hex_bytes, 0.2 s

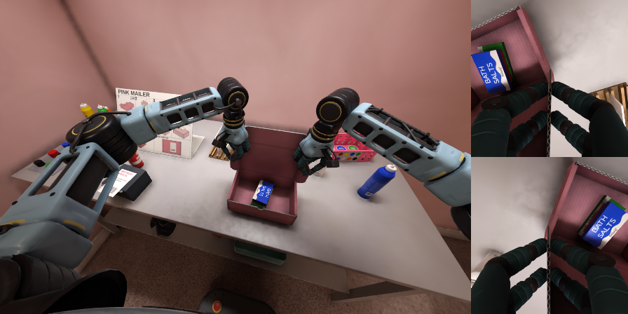R 230 390 342, 0 100 5, -100 1 -9, 0, tips 19 -7 131, 19 7 131, -19 6 131, -19 -8 130. L -2 389 403, 3 100 4, -80 0 60, 0, tips 19 7 131, 19 -7 130, -19 -7 131, -19 7 130. Base. Head 14 45. Camera 573, 0 71 71, 100 0 0

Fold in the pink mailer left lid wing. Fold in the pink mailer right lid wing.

81485B80D82F7A5A3EFFF8008008008008008008008008008008008008137A980E7CA7C8585FEC800800800800800800800800800800800800800800800800800
